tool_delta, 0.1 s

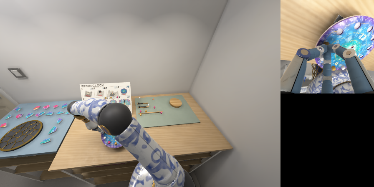R -260 606 337, 29 96 4, 95 -29 11, 0, tips 0 -7 146, 6 3 147, -6 3 147. Base. Camera 704, 0 64 77, 100 0 0

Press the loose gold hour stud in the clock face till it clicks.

R500500504t500504499i494496497m506496498 B500500500
